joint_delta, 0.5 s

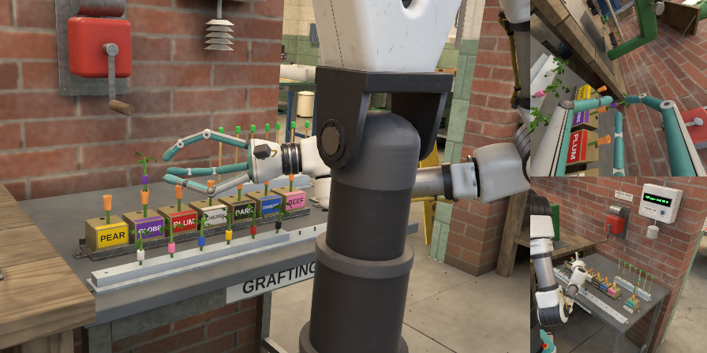R joints -6 31 -44 103 -55 16 124, 415 101 158, 48 86 -14, 75 -33 57, 28, tips 0 -20 200, 18 10 200, -18 10 200. Torso joints 463. Camera -446 414 401, 83 -49 -27, -50 -86 5

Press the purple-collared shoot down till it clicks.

R562536494504353566303501t500499500i500500500m500500500
